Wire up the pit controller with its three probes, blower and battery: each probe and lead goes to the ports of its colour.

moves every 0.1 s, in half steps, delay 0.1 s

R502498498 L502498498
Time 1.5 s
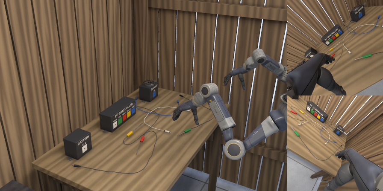C526 R641706699500600500415500553096t515488623i521606624m504606625r487607622l472604602e724695714 L558717617500600500585500447096t515512623i521394624m504394625r487393622l472396602e605718551

R502496498 L502496498
R502486498e498488500 L502486498e500486500
R502472498e500474500 L502472500e500472500
R502460498e500462500 L502460498e500462502
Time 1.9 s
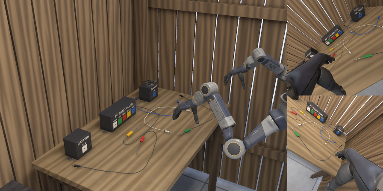C526 R641703699500600500415500553096t515488623i521606624m504606625r487607622l472604602e724692714 L558714617500600500585500447096t515512623i521394624m504394625r487393622l472396602e605715551

R502452498e496456500 L502452498e496456502
R502450500e494454503 L502450498e496454502
R502452500e496456502 L502452498e496456502
R502460500e498460500 L502460500e500460502
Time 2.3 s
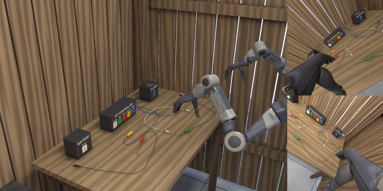C526 R641692699500600500415500553096t515488623i521606624m504606625r487607622l472604602e723682715 L558703617500600500585500447096t515512623i521394624m504394625r487393622l472396602e604705551

R502462498e500462500 L502462500e500460500
R502460498e498462500 L502460498e500460500
R502458498e498460500 L502458498e500460502
R502460498e498460500 L502460498e500460502
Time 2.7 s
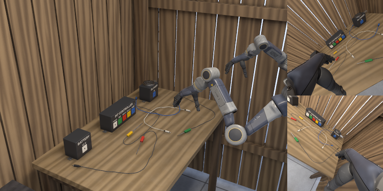C526 R641685699500600500415500553096t515488623i521606624m504606625r487607622l472604602e723675715 L558695617500600500585500447096t515512623i521394624m504394625r487393622l472396602e604698551

R502462498e500462500 L502462498e500460500
R502460498e498460500 L502460498e500460500
R502460498e498460500 L502460498e500460502
R502458500e498460500 L502458498e500460502
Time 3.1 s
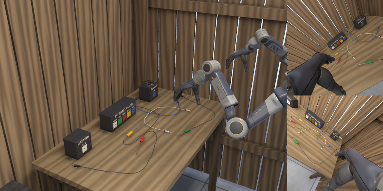C526 R641676699500600500415500553096t515488623i521606624m504606625r487607622l472604602e723666715 L558687617500600500585500447096t515512623i521394624m504394625r487393622l472396602e604689551

R502460500e500462500 L502460500e500460500
R502468498e502466498 L502468500e504464500
R502480498e502478498 L502480498e506476497
Re500492498
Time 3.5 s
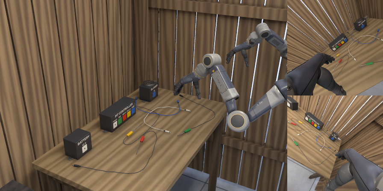C526 R641668699500600500416500554096t515488623i521606624m504606625r487607622l472604602e724657714 L558679617500600500585500447096t515512623i521394624m504394625r487393622l472396602e605680551

hold
hold
hold
hold
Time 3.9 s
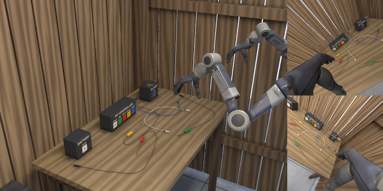C526 R641668699500600500415500553096t515488623i521606624m504606625r487607622l472604602e724657714 L558679617500600500585500447096t515512623i521394624m504394625r487393622l472396602e605680551

hold
B504502499
B509504497
B515507495
B521510494
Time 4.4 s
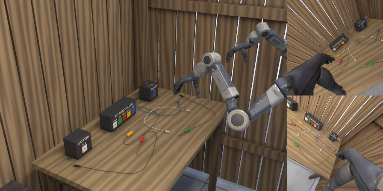C526 R640668699500600500416500554096t515488623i521606624m504606625r487607622l472604602e722657714 L557678618500600500584500446096t515512623i521394624m504394625r487393622l472396602e603680552

B527513493
B531515492
B536517490
L502498496 B540518488
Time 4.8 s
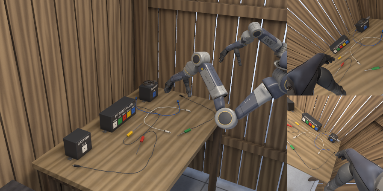C526 R629668703500600500417500556096t515488623i521606624m504606625r487607622l472604602e713657715 L544679623500600500583500444096t515512623i521394624m504394625r487393622l472396602e590680556

B544520487
B547522487
B550523486
B553524485
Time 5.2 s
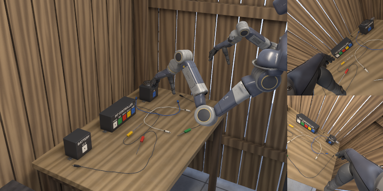C526 R613668708500600500419500559096t515488623i521606624m504606625r487607622l472604602e697657718 L525679632500600500581500441096t515512623i521394624m504394625r487393622l472396602e567680563

B555525485
B556526484
B556526484
B556526484
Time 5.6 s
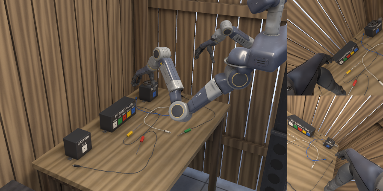C526 R589668718500600500422500563096t515488623i521606624m504606625r487607622l472604602e671657724 L497679646500600500578500437096t515512623i521394624m504394625r487393622l472396602e533680577

B556525484
B555525484
B553524485
B550523486
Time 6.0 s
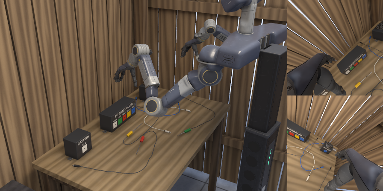C526 R569668727500600500426500567096t515488623i521606624m504606625r487607622l472604602e652657729 L474679661500600500574500433096t515512623i521394624m504394625r487393622l472396602e506680589

B547522487
B544521487
B541519488
B536517490
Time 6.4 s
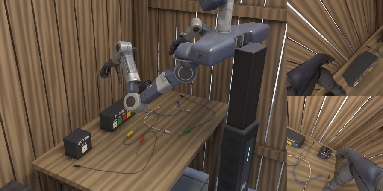C526 R552668736500600500428500570096t515488623i521606624m504606625r487607622l472604602e636657734 L454679673500600500572500430096t515512623i521394624m504394625r487393622l472396602e485680600

B531515491
B527512492
B522510494
B516507496
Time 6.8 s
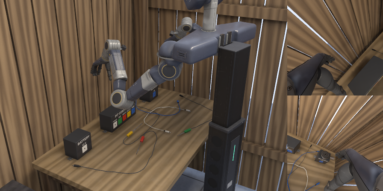C526 R542668742500600500430500572096t515488623i521606624m504606625r487607622l472604602e626657738 L442679682500600500570500428096t515512623i521394624m504394625r487393622l472396602e472680607

B510505497
hold
hold
hold
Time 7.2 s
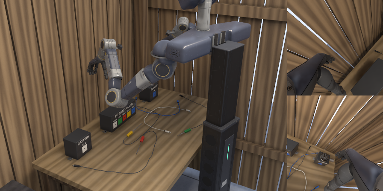C526 R539668744500600500431500572096t515488623i521606624m504606625r487607622l472604602e624657739 L438679684500600500569500428096t515512623i521394624m504394625r487393622l472396602e469680609

hold
hold
hold
hold
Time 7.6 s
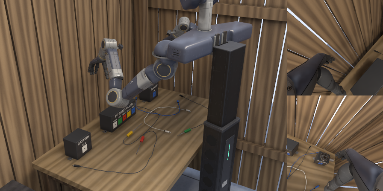C526 R539668744500600500431500572096t515488623i521606624m504606625r487607622l472604602e624657739 L439679684500600500569500428096t515512623i521394624m504394625r487393622l472396602e469680609

hold
hold
hold
hold
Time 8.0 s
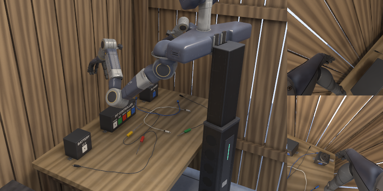C526 R539668744500600500431500572096t515488623i521606624m504606625r487607622l472604602e623657739 L439679684500600500569500428096t515512623i521394624m504394625r487393622l472396602e469680609

Ri499500500m500496500
Ri497500500m500476497r500484501l500495502
Ri496500500m501450480r500456492l502471507
Ri495500500m502446456r502438465l506442491
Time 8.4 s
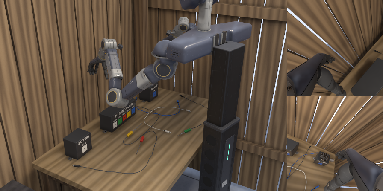C526 R539668744500600500431500572096t515488623i520606624m504598625r487603622l472603603e623657739 L439679684500600500569500428096t515512623i521394624m504394625r487393622l472396602e469680609

Rm502467457r503453448l507442463
Rm501488474r502480458l505468455
Rr501497481l501493468
Rm500499495l500502488
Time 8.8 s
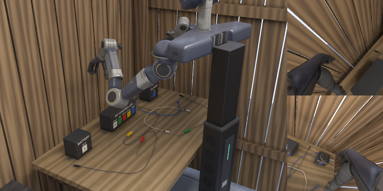C526 R539668744500600500431500572072t515488623i515605624m506545579r490540574l479537573e623657739 L439679684500600500569500428096t515512623i521394624m504394625r487393622l472396602e469680609

Rr500500498l500501496
Rr500501496l500500498
hold
Rr500500498
